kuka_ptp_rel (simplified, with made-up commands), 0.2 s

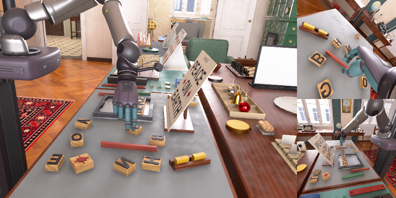R joints -29 68 -60 103 42 25 45, 505 -213 76, 0 1 -100, 10 -99 -1, 22, tips 15 28 125, 24 65 126, 6 65 126, -10 40 66, -21 39 59. Torso joints 728. Base. Camera 579 -901 434, -3 93 -36, 100 5 5

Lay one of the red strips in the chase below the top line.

PTP_REL {A1 1.08, A2 2.49, A3 0.73, A4 -1.51, A5 0.71, A6 0.22, A7 2.05}
GRIP(22.4)
